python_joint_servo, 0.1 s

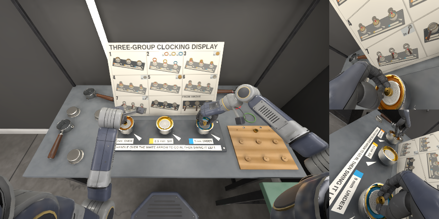R joints 59 61 -89 81 94 -69 -66, 473 -200 65, 0 -1 -100, 14 99 -1, 14, tips 15 30 125, 24 59 126, 6 59 126, -10 40 66, -21 39 60. L joints -5 7 -2 108 -15 -81 24, 475 202 65, 1 0 -100, -94 -34 -1, 0, tips 5 -51 117, 23 -57 124, 6 -55 124, -10 -43 56, -22 -42 51. Torso joints 664. Base. Head 0 53. Camera 108 0 659, 60 0 -80, 0 -100 0
right.servo_j([1.030, 1.063, -1.545, 1.416, 1.643, -1.211, -1.159])
right.gripper.move(0.014)
right.move_thumb(0.015, 0.030, 0.125)
right.move_index(0.024, 0.059, 0.126)
right.move_middle(0.006, 0.059, 0.126)
right.move_ring(-0.010, 0.040, 0.066)
right.move_little(-0.021, 0.039, 0.060)
left.servo_j([-0.080, 0.126, -0.038, 1.887, -0.270, -1.416, 0.423])
left.gripper.move(0.000)
left.move_thumb(0.005, -0.051, 0.117)
left.move_index(0.023, -0.057, 0.124)
left.move_middle(0.006, -0.055, 0.124)
left.move_ring(-0.010, -0.043, 0.056)
left.move_little(-0.022, -0.042, 0.051)
torso.move(0.664)
base.move(0.000, 0.000, 0.000)
head.move(0.000, 0.925)

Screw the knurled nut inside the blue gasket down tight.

right.servo_j([1.035, 1.062, -1.548, 1.422, 1.641, -1.210, -1.158])
right.gripper.move(0.000)
right.move_thumb(0.017, 0.055, 0.115)
right.move_index(0.022, 0.049, 0.121)
right.move_middle(0.006, 0.050, 0.121)
right.move_ring(-0.010, 0.040, 0.063)
right.move_little(-0.021, 0.039, 0.057)
left.servo_j([-0.082, 0.121, -0.039, 1.895, -0.270, -1.425, 0.426])
left.move_thumb(0.017, -0.060, 0.114)
left.move_index(0.021, -0.044, 0.120)
left.move_middle(0.005, -0.045, 0.119)
left.move_little(-0.021, -0.041, 0.051)
